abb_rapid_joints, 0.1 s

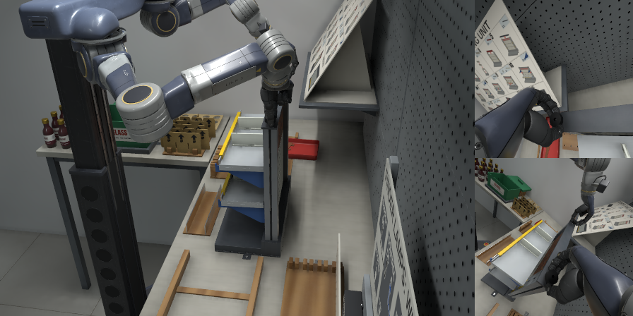R joints 47 86 -75 82 115 -85 -59, 484 -156 412, 1 0 -100, -8 100 0, 22, tips 14 29 124, 24 67 125, 6 66 125, -10 43 56, -22 41 51. L joints 42 100 -86 112 64 -93 95, 482 165 412, 0 -1 -100, -91 -42 1, 22, tips 17 -28 124, 24 -65 125, 6 -65 125, -10 -43 56, -22 -42 51. Torso joints 831. Base. Camera 617 -1228 912, -18 85 -50, 98 18 -4
T_ROB_R: MoveAbsJ [47.2,85.9,-75.2,81.6,115.4,-84.9,-59.3], vmax, fine, tool0;
T_ROB_R: g_MoveTo 22.5;
T_ROB_R: Set_thumb [13.6,29.3,124.1];
T_ROB_R: Set_index [23.6,67.3,125.2];
T_ROB_R: Set_middle [5.9,66.3,124.9];
T_ROB_R: Set_ring [-9.9,43.1,56.1];
T_ROB_R: Set_little [-21.8,41.4,51.3];
T_ROB_L: MoveAbsJ [42.0,100.0,-85.6,112.1,64.2,-93.2,94.5], vmax, fine, tool0;
T_ROB_L: g_MoveTo 21.8;
T_ROB_L: Set_thumb [16.7,-28.4,123.8];
T_ROB_L: Set_index [23.8,-65.1,124.7];
T_ROB_L: Set_middle [6.1,-65.3,124.5];
T_ROB_L: Set_ring [-10.0,-43.0,55.9];
T_ROB_L: Set_little [-21.9,-41.8,51.1];
Set_torso [830.6];
Set_base [0.0,0.0,0.0];

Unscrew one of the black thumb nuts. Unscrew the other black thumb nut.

T_ROB_R: MoveAbsJ [37.2,87.0,-75.4,68.7,119.4,-101.6,-85.5], vmax, fine, tool0;
T_ROB_R: g_MoveTo 7.5;
T_ROB_R: Set_thumb [15.6,35.3,123.1];
T_ROB_R: Set_index [22.6,62.3,124.2];
T_ROB_R: Set_middle [6.1,64.1,124.1];
T_ROB_R: Set_ring [-10.0,43.0,57.0];
T_ROB_R: Set_little [-21.7,41.4,52.1];
T_ROB_L: MoveAbsJ [30.2,105.6,-92.6,102.9,74.0,-105.2,122.5], vmax, fine, tool0;
T_ROB_L: g_MoveTo 6.5;
T_ROB_L: Set_thumb [16.7,-41.3,119.8];
T_ROB_L: Set_index [22.8,-59.1,122.7];
T_ROB_L: Set_middle [5.5,-56.6,121.5];
T_ROB_L: Set_ring [-9.8,-43.4,55.9];
T_ROB_L: Set_little [-21.5,-41.8,51.1];
Set_torso [831.9];
Set_base [-0.2,0.0,0.0];
